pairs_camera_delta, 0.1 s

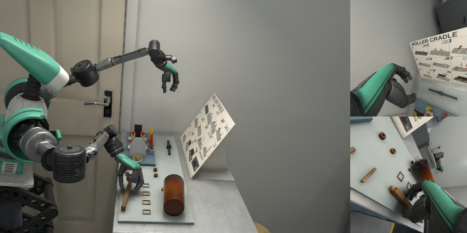R -176 273 1377, -11 99 -8, 99 11 1, 29, tips 15 25 125, 23 69 125, 6 69 125, -10 40 66, -22 39 60. L -29 -128 1699, -10 93 36, -66 20 -72, 37, tips 15 -21 124, 24 -73 125, 6 -73 125, -10 -40 66, -22 -39 59. Base. Camera 1648, 10 -93 -35

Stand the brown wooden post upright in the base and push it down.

R: position x=+0 y=+1 z=+0 rotation rx=+0.0 ry=-0.1 rz=+0.1 grip=-1 thumb thumb_x=+0 thumb_y=+0 thumb_z=+0 index index_x=+0 index_y=+0 index_z=+0 middle middle_x=+0 middle_y=-1 middle_z=+0 ring ring_x=+0 ring_y=+0 ring_z=+0 little little_x=+0 little_y=+0 little_z=+0 | L: position x=+0 y=+0 z=+0 grip=+1 thumb thumb_x=+1 thumb_y=+0 thumb_z=+0 index index_x=+0 index_y=+0 index_z=+0 ring ring_x=+0 ring_y=+0 ring_z=+0 little little_x=+0 little_y=+0 little_z=+0 | base forward=+0 left=+0 turn_left=+0.0
